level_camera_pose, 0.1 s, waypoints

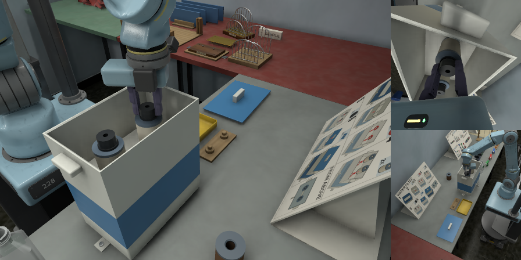R -80 281 417, 0 100 0, 100 0 -9, 29. Camera 516, -1 63 78, 100 2 0
R480570354500600500600500491029

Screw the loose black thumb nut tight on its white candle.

R479570351500600500563500422022
